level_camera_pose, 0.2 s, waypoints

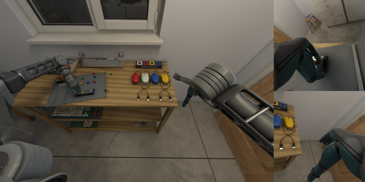R 244 390 267, 0 100 0, 65 0 76, 96, tips 15 -12 123, 21 106 124, 4 106 125, -13 107 122. L -439 597 448, 1 100 -1, -65 1 76, 6, tips 17 -31 107, 18 -60 109, 7 -45 63, -10 -43 56. Camera 626, 0 80 61, 100 0 0
R561597317500600500565500576096t500500500i500500500m500500500r500500500 L390649362501600499435501576006t500500500i500500500m500500500r500500500

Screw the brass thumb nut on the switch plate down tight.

L390649362500600499413500549009t501503501i501497500
